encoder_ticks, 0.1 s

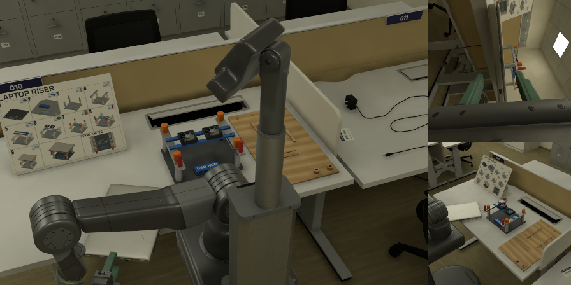R joints -95 87 77 120 -98 77, 194 320 10, 90 -45 1, -1 0 100, 56. Torso joints 534. Base. Camera -843 327 1213, 76 -24 -61, -32 -95 -2
973,3040,2928,3413,931,2921,56,534,0,0,2048

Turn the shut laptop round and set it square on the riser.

1024,3040,2962,3366,961,2945,56,534,0,0,2048
